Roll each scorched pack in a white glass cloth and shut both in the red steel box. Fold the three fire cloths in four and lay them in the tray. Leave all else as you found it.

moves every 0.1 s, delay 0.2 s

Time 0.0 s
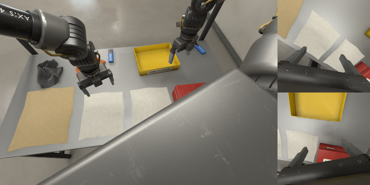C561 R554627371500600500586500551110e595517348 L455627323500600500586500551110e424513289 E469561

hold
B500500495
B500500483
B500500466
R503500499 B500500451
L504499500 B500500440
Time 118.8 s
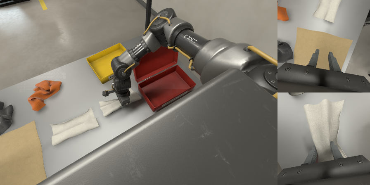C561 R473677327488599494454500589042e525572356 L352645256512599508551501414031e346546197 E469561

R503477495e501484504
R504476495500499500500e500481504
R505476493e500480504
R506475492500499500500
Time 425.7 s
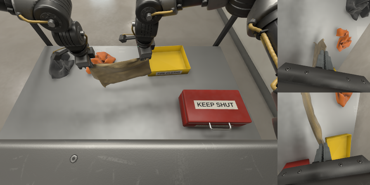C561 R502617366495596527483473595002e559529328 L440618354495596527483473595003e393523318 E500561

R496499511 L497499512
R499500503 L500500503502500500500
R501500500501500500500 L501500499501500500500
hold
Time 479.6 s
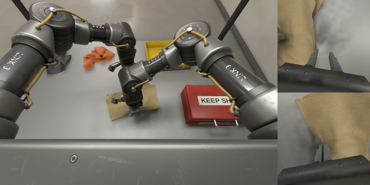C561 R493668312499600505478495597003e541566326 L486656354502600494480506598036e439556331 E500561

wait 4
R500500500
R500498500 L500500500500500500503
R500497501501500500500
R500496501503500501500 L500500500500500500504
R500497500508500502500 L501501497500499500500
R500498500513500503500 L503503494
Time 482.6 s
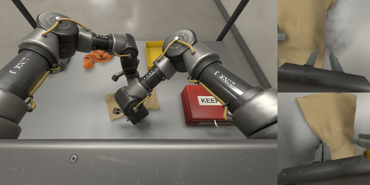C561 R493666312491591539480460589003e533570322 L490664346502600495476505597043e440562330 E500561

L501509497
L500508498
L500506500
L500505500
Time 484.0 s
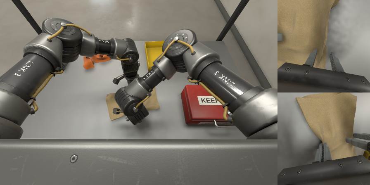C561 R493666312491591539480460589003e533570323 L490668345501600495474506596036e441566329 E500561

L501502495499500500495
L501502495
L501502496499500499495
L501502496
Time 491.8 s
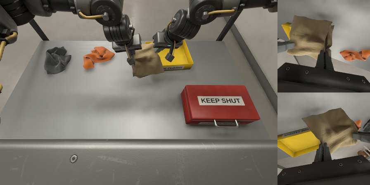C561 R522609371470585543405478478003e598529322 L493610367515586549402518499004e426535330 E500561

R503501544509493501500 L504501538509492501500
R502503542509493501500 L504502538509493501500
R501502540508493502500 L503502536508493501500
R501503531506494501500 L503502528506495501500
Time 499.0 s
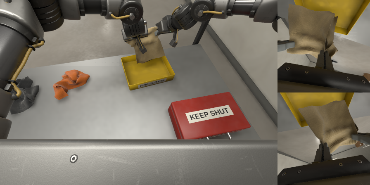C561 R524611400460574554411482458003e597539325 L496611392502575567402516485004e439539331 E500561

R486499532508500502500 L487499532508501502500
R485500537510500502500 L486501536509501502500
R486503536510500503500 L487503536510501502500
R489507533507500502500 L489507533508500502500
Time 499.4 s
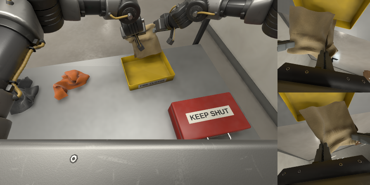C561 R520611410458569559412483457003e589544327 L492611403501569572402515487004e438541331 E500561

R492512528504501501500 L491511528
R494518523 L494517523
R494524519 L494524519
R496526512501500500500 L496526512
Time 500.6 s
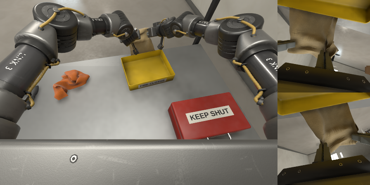C561 R515630425457562565412485456003e574562329 L488630417500563578402514488004e442557330 E500561

R508503474497500499500 L508503474497500499500e496498500
R507504475496499499500 L507505475497500499500
R507505476496499499500e516491498 L506506475496500499500
R507507475496500499500 L506506475496500499500
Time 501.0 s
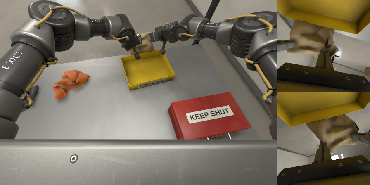C561 R518632415457565563411484457003e586559327 L491632407500566575402514488004e439555331 E500561

R507507475496500499500 L507506476496500499500
R507507475496500499500 L508508475496500499500
R507508475496500499500 L508508475495500499500
R507509476496500498500 L507509475495500499500
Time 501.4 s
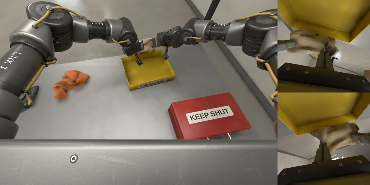C561 R521634406458568560411483457003e591558326 L493634398501569572402515487004e439556331 E500561

R506510477495500498500 L507510477496500499500
R506511478496500499500 L506512478496500499500
R506513479496500499500 L506513479496500499500
R506515481496500499500 L505514481496500499500
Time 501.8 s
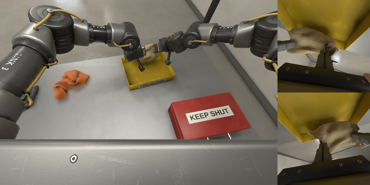C561 R524638395460573555411482458003e597557324 L496638387502573568402516486004e439559330 E500561

R506515482496500499500 L506515482497500499500
R505516483497499499500 L505516483497500499500
R504516483497499499500 L505516483497500499500
R504515484497500499500 L504515485497500499500
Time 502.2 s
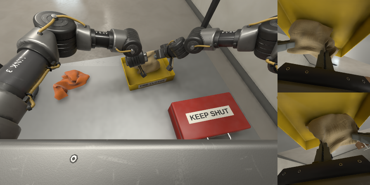C561 R526644388460576551411481459003e600560323 L498644380503577564402517485004e440563330 E500561

R504514485 L504514485
R504514487 L504514486498500500500e505506499
R504514487499500500500 L504514487
R504514487 L504514488499500500500
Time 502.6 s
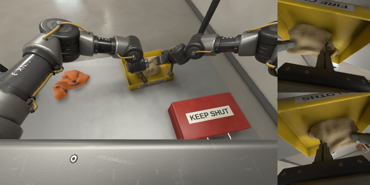C561 R528650382461578549411481460003e602563322 L500650374504579562403517485004e441567329 E500561

R503512488499500500500e503503498 L504513488
R503512489499500499500 L503511489499500499500
R502510490 L502510490
R502509491499500500500 L501509491
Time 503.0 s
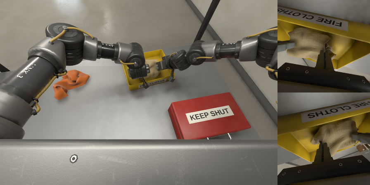C561 R529655377461579548411480460003e603565321 L502655369504579561403517485004e443570328 E500561

R503508492 L502508491
R503507493 L502507492
R502506494 L502506494
R501504495 L501504496
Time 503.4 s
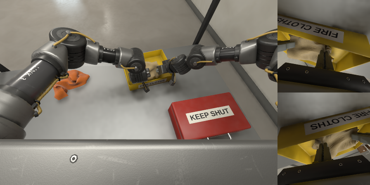C561 R530659373461579547410480460003e604567320 L502659366505580560403517484004e444573327 E500561

R500503497 L501502497
R500501498
hold
L500500500
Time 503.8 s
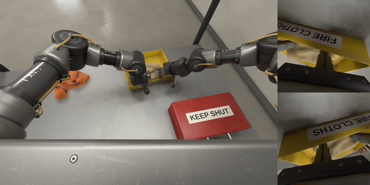C561 R531660372461579547410480460003e605568319 L503660364505580560403517485004e444574327 E500561

hold
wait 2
R500500500498500499500 L500500499498500500500
R500500500496500498510 L500500499495500499510
R500500500494500498504 L499500499494500498503
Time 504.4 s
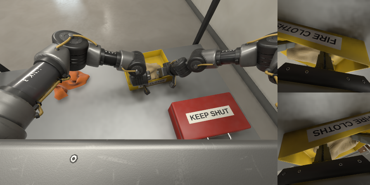C561 R531660372462580546410480460003e604567319 L503660364505580559403517484004e444574327 E500561

R501500499493500498504 L499500499494500498500
L499500499495500499496
R501500499497500499512 L500500500497500499506
R501500499 L500499499
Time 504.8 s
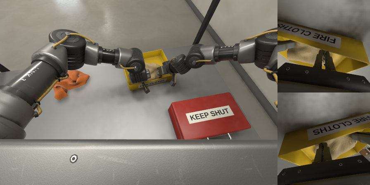C561 R531660372463584540410479462004e603566320 L503660363506584554403518483004e443573327 E500561

R501499500499500500509 L499499499499500500509
R501499500499500500500 L498499499499500500500
R502499500499500500506 L498499499498500499506
R503498500498500499500 L498498498
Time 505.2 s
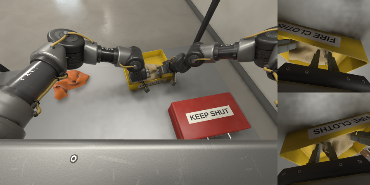C561 R531660372464585539410479462024e602565321 L502660363507586551403518483024e442572328 E500561

R504496500498500499500 L496496498498500499500
R506491500497500499500 L495491497498500500500
R507485499497500499500 L494485496497500499500
R508479499496500498500 L494480494496500499500
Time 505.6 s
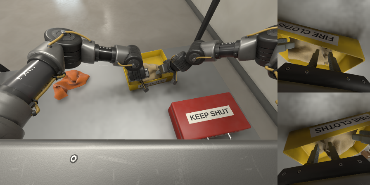C561 R533659371465586537410479463031e602564321 L501659363508587549403519482030e440572328 E500561

R509476498496501497500 L493477493495500500500
R509473498496501496500 L493473493494499501500
R510471497495502494500 L492471492493499501500
R510468497495502493500 L493468492492499501500e499469504
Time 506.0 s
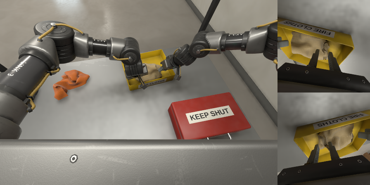C561 R536651371467589533409479464031e604557321 L499651361508589545403518481030e436567329 E500561

R510467497495502493500 L493468492492499502500e502462504
R508473497496502494500 L494473494494499502500e503463503
R506482498497501496500 L496481495496499501500e501473502
R503491499 L498490497
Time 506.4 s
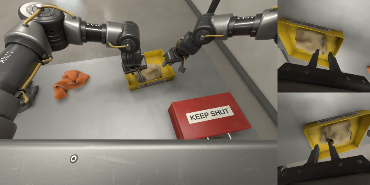C561 R540638370477593527406486468031e603544322 L496638357506593535404514478030e435552331 E500561

hold
hold
hold
hold
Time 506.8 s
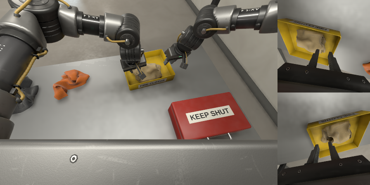C561 R541635369478594526406487469031e603542322 L495635356505594534404513477030e435548331 E500561

R495500502501501499503e493497503 L495499498499500500500e497493499
R489500504502501499513e487497505 L488497495498500500500e493486501
R479500508505501497500 L476495491497500500500e479483499
R472501511507502496511 L468494487496500500500e469488498
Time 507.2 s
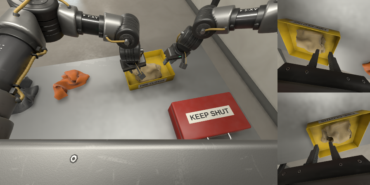C561 R540635370479594527406488469040e601542323 L494635356505594533404513477030e435548331 E500561

R468502513508503495500 L465493486494499500500
R467502514508503495508 L467493486494499500500
R469503515506502496500 L473494487495500500500
R471505514505501497504 L480496489496500501500
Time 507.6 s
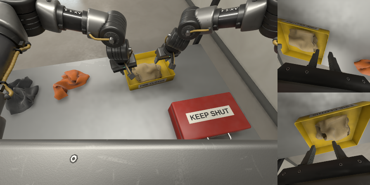C561 R528636375486592537404497471063e587542328 L481632351505596526404512475030e422542330 E500561

R471509515503501499500 L484497490496500501500
R471511515501501500505 L487498491
R472513515 L488498492498500500500
R475514513500500500503 L490498493498500500500
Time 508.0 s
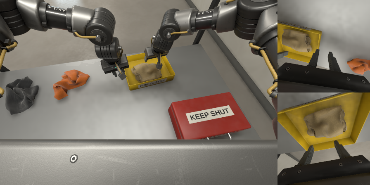C561 R518639381489591541404500473072e576545330 L474631347504597522404510475030e416541329 E500561

R482515509 L493498495498499501500
R489515505 L496499496
R496514501
R499515498
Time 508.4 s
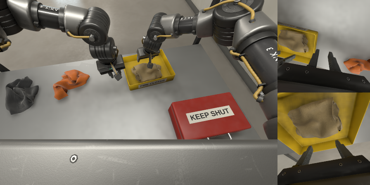C561 R509645385489591540404500473075e564552330 L471630344504598520404509474030e413540328 E500561

R501514495
R501514494
R501512493
R501511493
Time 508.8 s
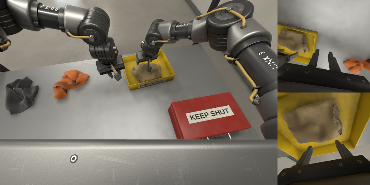C561 R508650384489591540404500473075e562555330 L471630344503598520404509474030e412540328 E500561

R502511493
R502511493
R502510493
R502509492
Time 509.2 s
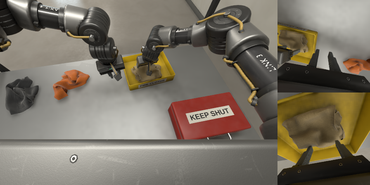C561 R509655382489591541404500473075e563558330 L471630344503598520404509474030e412540328 E500561

R503508491
R503508492e501502500
R503508493
R501508493
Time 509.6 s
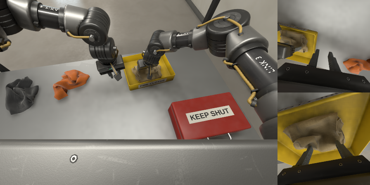C561 R510659378489591541404500473075e565561330 L471630344503598520404509474030e412540328 E500561

R502508493
R502507493
R502506494
R502506494
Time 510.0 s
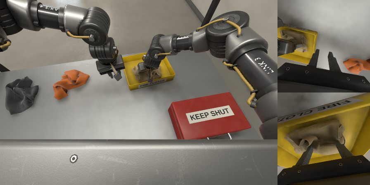C561 R511662376489591541404500473075e566562329 L471630344503598520404509474030e413540328 E500561

R502504495
R501503497
hold
R500501499
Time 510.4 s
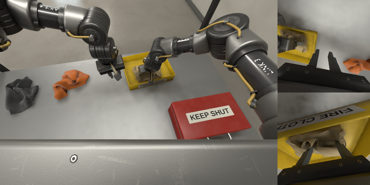C561 R511663374489591541404500473075e566563329 L471630344503598520404509474030e412540328 E500561

hold
hold
hold
hold
R499499501
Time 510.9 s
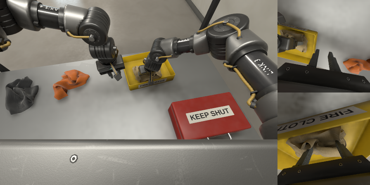C561 R511663374489591541404500473075e566563329 L471630344503598520404509474030e412540328 E500561

R499497503500500500496
R498494506
R498491508500500500492
R499486508499502501500
R500482508498505502496
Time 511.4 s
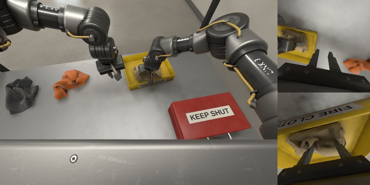C561 R511662376489591541404500473067e566562329 L471630344503598520404509474030e412540328 E500561

R503478508497508503500
R504476507496509503497
R506476506496510503500
R506479505495511503497
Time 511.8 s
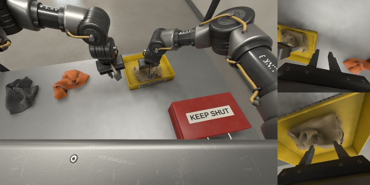C561 R511654379489592538402496482060e567558330 L471630344503598520404509474030e412540328 E500561

R508483504495513503500
R510485504495515504500
R511486504495516504500
R512488504495516504496
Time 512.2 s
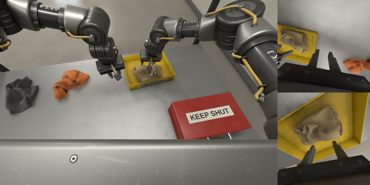C561 R514646380491594534400491499057e569554330 L471630344503598520404509474030e413540328 E500561

R513489504495516504500
R515491504495516504500
R515492504495515504500
R515494503495514504497
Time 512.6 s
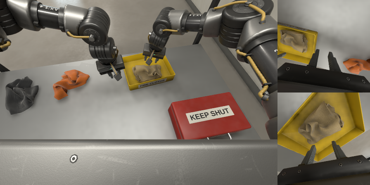C561 R519642382493595529403486522053e571552330 L471630344503598520404509474030e413540328 E500561

R512497502496511503500
R508499501497508502500
R504500501
hold
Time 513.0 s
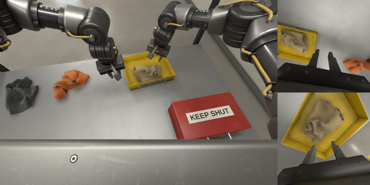C561 R524640383493596525409483538050e574552330 L471630344503598520404509474030e412540328 E500561

hold
B502500500
B509500500
R500500500 B521500500
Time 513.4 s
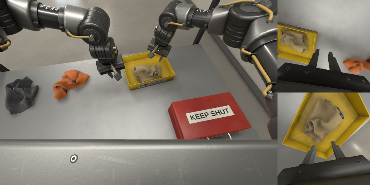C561 R525640383493597525409483539050e574552330 L471630344503598520404509474030e412540328 E500561

B530500500
B529500500
B517500500
hold
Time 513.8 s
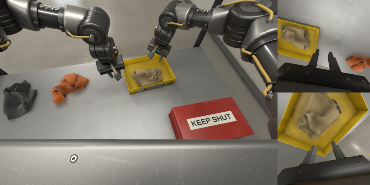C561 R525641383493597525409483539050e574552329 L471630344503598520404508474030e412540327 E500561

hold
hold
hold
hold
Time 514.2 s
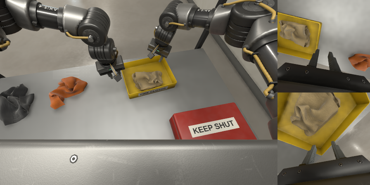C561 R525640381493597525409483539050e575552328 L471630342503598520404509474030e412539327 E500561

hold
hold
hold
hold
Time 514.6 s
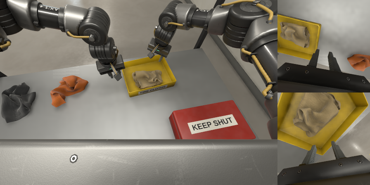C561 R525641383493597524409483539050e574552328 L471631344503598519404508474030e413540327 E500561

hold
R500500499500501500500 L501500500500498500500
R501502500499503501500 L503503504499495499503e506497501
R502502497498505502500 L506504505499491498500e506496501
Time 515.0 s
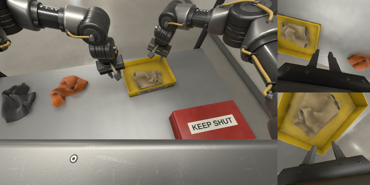C561 R525640383493597525409483539050e574552331 L471630345503598520404509473030e413540329 E500561

R502500494497508503500 L508503504500487497500e509501502
R502500492497509503500 L509502504500485497500
R501499492497509503500 L510503505500484497504
R502502493497509503500 L509506506499483497500
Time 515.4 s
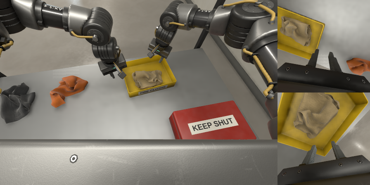C561 R525641381492597523414482548050e575554330 L473632346503598520410511458033e415541329 E500561

R502502494497510503500 L510506507499483496500
R502502494497510503500 L510506508499483496500
R501501493497510503500 L510506507500484497504
R501501493497509503500 L509506507500484497500
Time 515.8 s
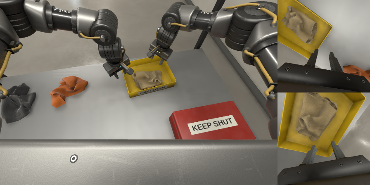C561 R526642378491598520422480559050e578555329 L477634349504598519422515439037e419544330 E500561

R501502494497509503500 L510506507500484497500
R501503495497510503500 L510506507499483496500
R501503495497510503500 L510507508499483496503
R500502495497510503500 L509507508500483497500
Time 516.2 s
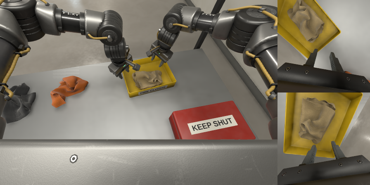C561 R526642376489598517431480570050e580557329 L481637352504598519439517423041e423548331 E500561

R500502495497509503500 L510507508500484497500
R500503496497509502500 L510507507499484497500
R500503497497508502500 L510508508499483496500
R499503497498508502500 L510508509499483496500
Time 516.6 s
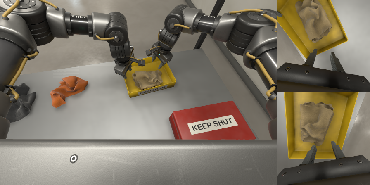C561 R526644374487598515442481579050e581559328 L485640355503598519458519411044e427551331 E500561

R498504496498508501500 L510509509499483497503
R498506496498509501500 L510509509499484497500
R497506496498509501500 L510510509499484497504e513507500
R497507496498508501500 L509510510499484497500
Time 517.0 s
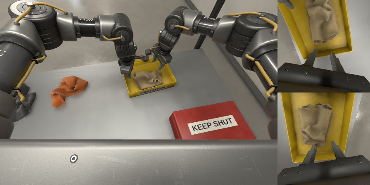C561 R526645373487598513452482586050e581561328 L489643358504598518481518404047e432555331 E500561

R496507497498508500500 L510510510499484497500
R496507497498508500500 L510510509498483497500
R495508497498508501500 L510511510498483496500
R495508496498508501500 L509511510499484496500
